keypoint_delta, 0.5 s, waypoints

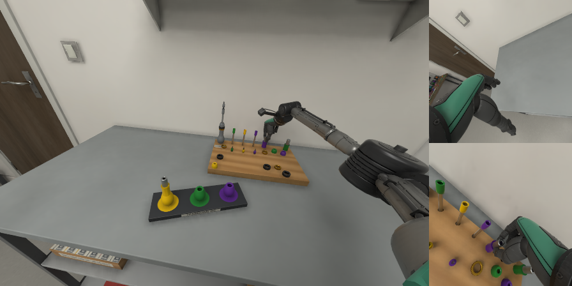R 291 353 661, 0 100 1, 1 -1 100, 5, tips 15 32 124, 16 60 125, 6 44 72, -10 41 64, -21 40 58. L -462 149 206, 0 100 0, 35 0 -94, 96, tips 15 12 123, 21 -106 124, 4 -106 125, -13 -107 122, -28 -104 102. Base. Head -20 23. Camera 436, 3 51 86, 100 -5 0

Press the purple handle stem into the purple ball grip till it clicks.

R477466467501501506500501496t502512496i501490497m500500495r500500496l501501496 L500500500 B500500500
